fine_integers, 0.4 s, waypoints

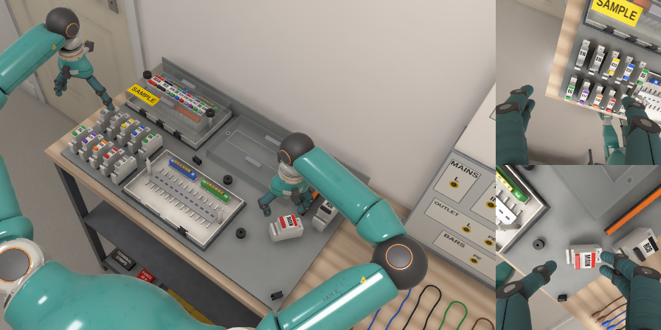R 489 -193 126, 1 0 -100, 59 -81 0, 64, tips 0 -41 145, 12 40 146, -12 40 147. L 576 400 188, 0 0 -100, 0 -100 0, 126, tips 0 75 145, 12 -74 147, -12 -74 147. Base. Camera -137 -274 1126, 57 17 -80, 35 -93 6
48863,-19314,12593,-29869,-9705,-136,6392,0,-4115,14536,1151,4012,14647,-1152,3962,14690,57576,40035,18787,-31400,73,42,12610,0,7515,14544,1152,-7405,14655,-1151,-7405,14655,0,0,0

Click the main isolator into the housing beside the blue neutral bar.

48426,-21156,10823,-29914,-9734,-37,6376,0,-4053,14546,1151,4048,14650,-1152,3998,14692,57587,40050,18759,-31424,-47,13,12610,0,7515,14544,1151,-7405,14655,-1152,-7405,14655,-79,-4,-1
